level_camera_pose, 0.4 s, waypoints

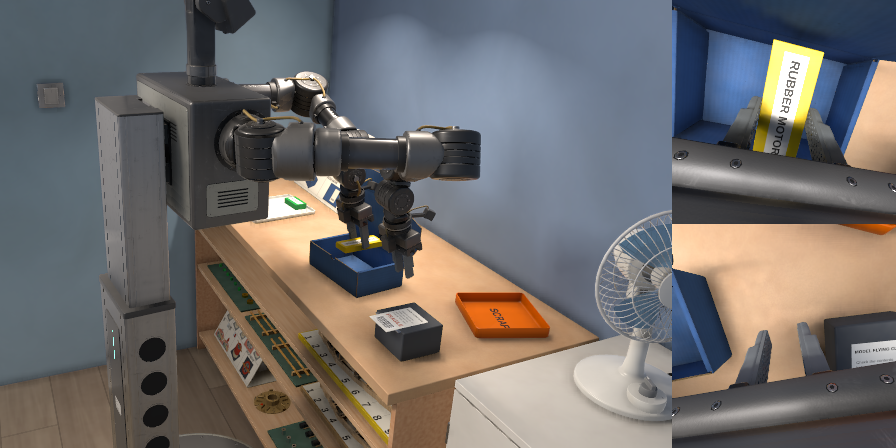R 211 698 1500, 22 97 14, 54 0 -84, 30. L 107 712 1710, 21 97 14, 55 1 -84, 49. Base. Camera 1629, 2 36 93, 100 -6 0
R553675625522597514554500416030 L527678677521597514555501416049 B500500500

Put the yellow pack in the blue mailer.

R553674625 L534694669521597514557500418046
